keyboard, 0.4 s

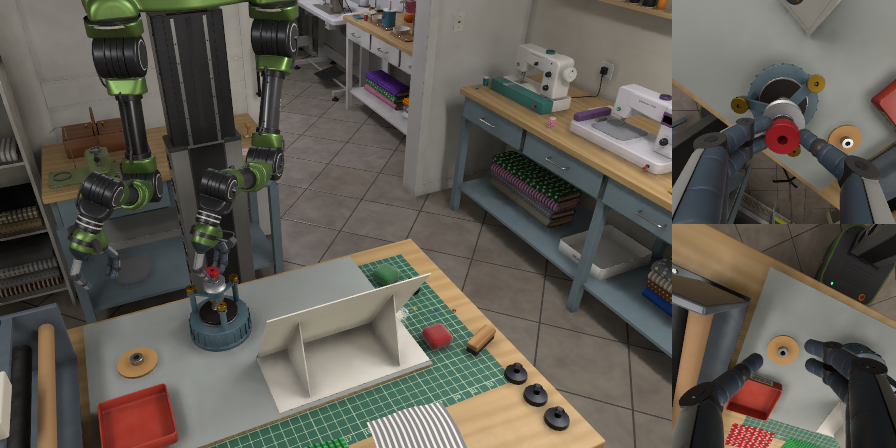R -596 886 1096, 0 100 1, 60 -1 80, 45, tips 0 -32 145, 12 30 146, -12 30 146. L -326 909 1154, 0 100 0, -46 0 -89, 27, tips 0 23 145, 12 -21 146, -12 -22 146. Base. Camera 1971, 0 55 83, 100 0 0

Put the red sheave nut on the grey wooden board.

L> d2 r9 x15
